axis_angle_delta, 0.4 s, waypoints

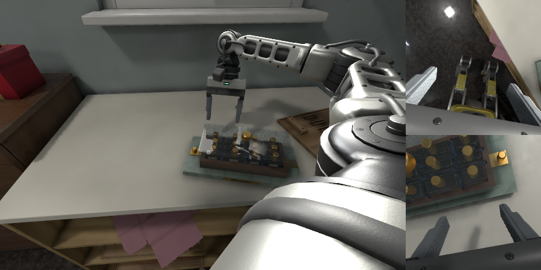R 369 -432 93, -18 27 -94, 83 56 0, 80. L 360 99 379, 0 0 -100, 0 -100 0, 110. Base. Head -46 42. Camera 98 -60 426, 52 -53 -67, -72 -70 0

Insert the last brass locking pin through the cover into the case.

right position: -2.9 -0.6 6.0; rotation: -0.13 -0.08 -0.99 6.9
left position: 0.0 0.0 0.0
base: 0.0 0.0 0.0
head: 0.1 0.0
